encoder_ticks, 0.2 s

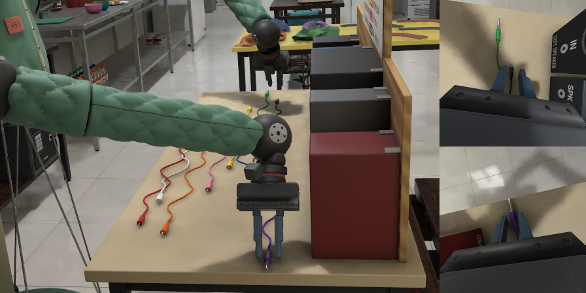R joints 77 56 -96 82 -122 87 -59, 847 -593 18, 1 -50 -87, -100 -1 0, 23. L joints -65 137 33 99 79 -69 137, 793 472 73, 7 50 -87, 99 -15 0, 25. Torso joints 683. Base. Camera 946 -1605 567, -16 93 -32, 99 15 -7
2927,2685,960,2978,661,3040,1379,23,1309,3606,2420,3180,2942,1263,3608,25,683,0,0,2048

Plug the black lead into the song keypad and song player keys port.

2941,2691,965,2995,666,3060,1380,23,1309,3606,2420,3180,2942,1263,3608,25,683,0,0,2048
